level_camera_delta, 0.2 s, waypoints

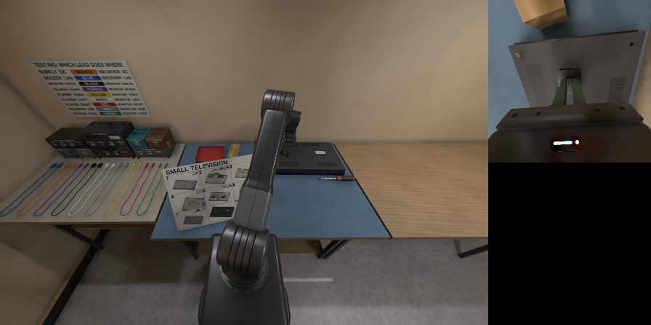R 252 670 771, -5 100 -4, 2 4 100, 11. Base. Head 0 45. Camera 757, 0 71 71, 100 0 0

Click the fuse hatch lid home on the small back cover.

R500512500497499503489 B500500500
